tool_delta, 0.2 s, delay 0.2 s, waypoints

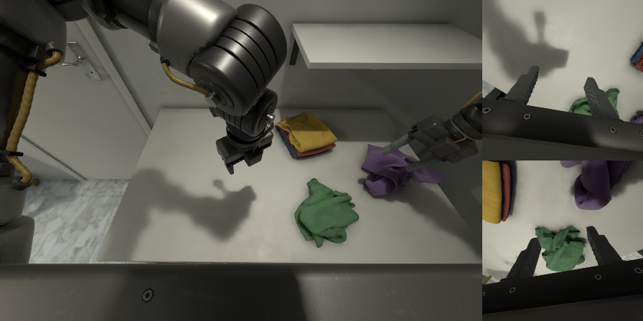R 446 394 287, -29 95 8, 79 29 -54, 69. L 7 371 258, 0 98 18, 87 -9 48, 69. Base. Head 0 54. Camera 574, 0 81 58, 100 0 0

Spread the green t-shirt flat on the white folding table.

R489484513495504525493 L500500501 B500500500 E500500
